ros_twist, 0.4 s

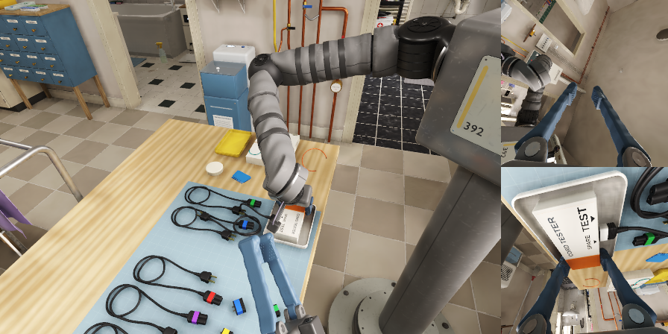R 338 -291 27, -39 -31 -87, 62 -79 1, 59. L 581 -84 280, -16 -86 49, 68 26 69, 33. Camera 706 146 662, -36 -67 -65, -85 52 -6

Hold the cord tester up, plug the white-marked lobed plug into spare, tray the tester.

right_twist: {linear: {x: 0.000, y: 0.000, z: 0.000}, angular: {x: 0.00, y: 0.00, z: 0.00}}
right_gripper: {position: 0.069}
left_twist: {linear: {x: 0.000, y: 0.000, z: 0.000}, angular: {x: 0.00, y: 0.00, z: 0.00}}
left_gripper: {position: 0.033}
